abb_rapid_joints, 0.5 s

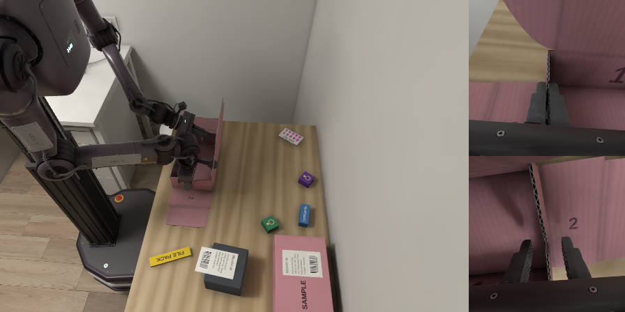R joints -5 0 -17 84 -2 -83 29, 377 -109 43, -9 1 -100, -18 -98 0, 35. L joints 0 27 -64 77 40 -12 37, 444 108 55, 86 -15 -48, -17 -99 0, 2. Torso joints 920. Base. Camera 505 -767 1014, 3 62 -78, 100 -5 0
T_ROB_R: MoveAbsJ [-5.4,-0.4,-16.7,84.1,-1.7,-83.4,29.0], vmax, fine, tool0;
T_ROB_R: g_MoveTo 35.3;
T_ROB_L: MoveAbsJ [-0.2,26.6,-64.2,77.4,39.9,-11.6,36.7], vmax, fine, tool0;
T_ROB_L: g_MoveTo 2.2;
Set_torso [919.9];
Set_base [0.0,0.0,0.0];

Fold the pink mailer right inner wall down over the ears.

T_ROB_R: MoveAbsJ [-11.5,0.8,-14.8,97.9,-2.4,-86.5,27.6], vmax, fine, tool0;
T_ROB_L: MoveAbsJ [0.1,26.5,-64.3,76.5,38.5,-11.6,37.1], vmax, fine, tool0;
T_ROB_L: g_MoveTo 0.0;
